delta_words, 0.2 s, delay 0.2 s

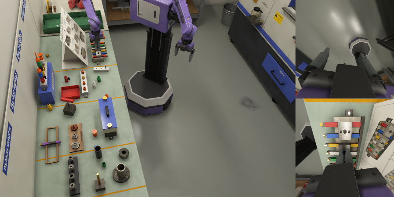R -315 1273 1577, 0 100 0, -91 0 -41, 8. L 300 1105 1303, 0 100 0, -85 0 52, 94. Base. Camera 1351, 4 76 64, 100 -6 0

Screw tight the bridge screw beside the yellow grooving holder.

R right 0 cw 67 close 8 L right 0 B500500500
